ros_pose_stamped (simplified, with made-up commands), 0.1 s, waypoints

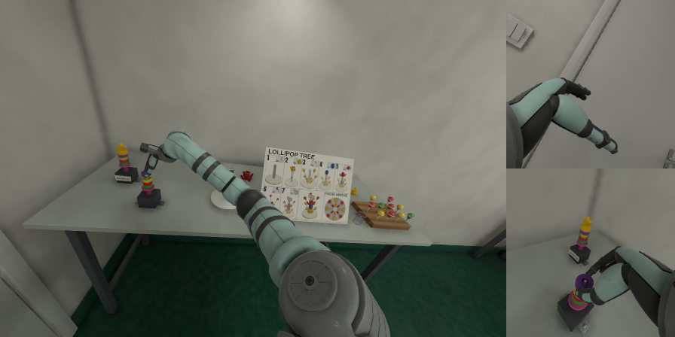R 710 -345 147, 23 43 -87, 88 -47 1, 14, tips 13 20 104, 13 57 105, 6 38 52. L 258 485 300, 88 -48 0, -44 -80 -41, 81, tips 13 10 103, 18 -89 104, 3 -89 105. Base. Head -58 23. Camera 158 -79 517, 40 -78 -48, -83 -53 18
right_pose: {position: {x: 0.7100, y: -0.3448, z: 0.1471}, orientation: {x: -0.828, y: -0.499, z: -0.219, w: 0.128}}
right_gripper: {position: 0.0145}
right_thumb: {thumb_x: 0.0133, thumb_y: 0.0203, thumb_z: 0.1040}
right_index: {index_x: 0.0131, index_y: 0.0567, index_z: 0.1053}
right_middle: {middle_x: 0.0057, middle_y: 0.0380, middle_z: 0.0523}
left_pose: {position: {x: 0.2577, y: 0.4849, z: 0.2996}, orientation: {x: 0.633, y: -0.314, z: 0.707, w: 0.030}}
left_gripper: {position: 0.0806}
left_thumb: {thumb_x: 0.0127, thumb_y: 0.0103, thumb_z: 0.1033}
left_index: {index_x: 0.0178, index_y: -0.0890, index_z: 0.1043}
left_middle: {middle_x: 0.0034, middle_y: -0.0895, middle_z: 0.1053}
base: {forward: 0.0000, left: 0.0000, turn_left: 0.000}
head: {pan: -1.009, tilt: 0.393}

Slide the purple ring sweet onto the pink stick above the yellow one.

right_pose: {position: {x: 0.7106, y: -0.3455, z: 0.1341}, orientation: {x: -0.829, y: -0.499, z: -0.217, w: 0.127}}
right_gripper: {position: 0.0000}
right_thumb: {thumb_x: 0.0135, thumb_y: 0.0318, thumb_z: 0.1016}
right_index: {index_x: 0.0137, index_y: 0.0460, index_z: 0.1025}
left_pose: {position: {x: 0.2576, y: 0.4843, z: 0.2999}, orientation: {x: 0.631, y: -0.315, z: 0.708, w: 0.029}}
base: {forward: 0.0002, left: 0.0006, turn_left: 0.000}
head: {pan: -1.006, tilt: 0.393}
